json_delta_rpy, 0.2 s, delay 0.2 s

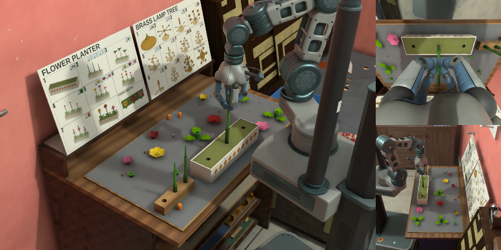R 331 99 231, 1 0 -100, 55 83 1, 4, tips 0 -9 159, 10 0 158, 0 14 158, -13 0 158. Camera -588 1130 1089, 61 -56 -57, -67 -74 1

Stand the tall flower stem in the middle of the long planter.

{"arm": {"position": {"x": 0.2, "y": 0.1, "z": -2.8}, "grip": 0.00}}
